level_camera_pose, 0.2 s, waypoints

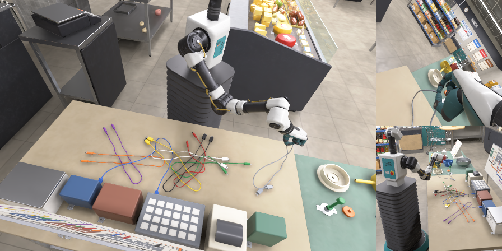R 544 752 559, 22 95 -20, 97 -19 18, 0, tips 18 39 107, 21 52 109, 6 45 63, -10 43 56, -22 41 51. Base. Camera 910, 5 75 66, 100 -7 0
R636688390522595480597481518000t500500500i500500500m500500500r500500500l500500500 B500500500

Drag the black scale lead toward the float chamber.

R644701397522595479597482518000t500508496i500493495 B499500500
